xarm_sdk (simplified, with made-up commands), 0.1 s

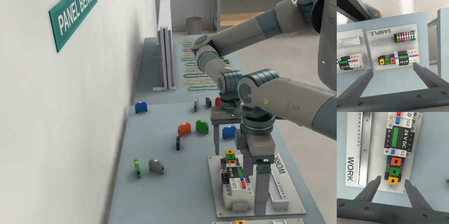R 406 -125 82, 0 0 -100, 99 -17 0, 76. L 483 275 248, 0 0 -100, 17 98 0, 128. Base. Camera 766 928 834, -13 -87 -47, -98 18 -6
right.set_servo_cartesian([405.8, -125.3, 82.3, 180.0, 0.0, 80.4])
right.set_gripper_position(505)
left.set_servo_cartesian([483.1, 275.1, 247.5, -179.9, 0.3, 169.9])
left.set_gripper_position(850)
base.move(0.0, 0.0, 0.0)

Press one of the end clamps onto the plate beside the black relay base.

right.set_servo_cartesian([425.2, -148.5, 107.2, 180.1, 0.1, 90.8])
left.set_servo_cartesian([483.5, 275.1, 246.9, -179.9, 0.3, 169.9])
base.move(0.0, -0.1, 0.0)
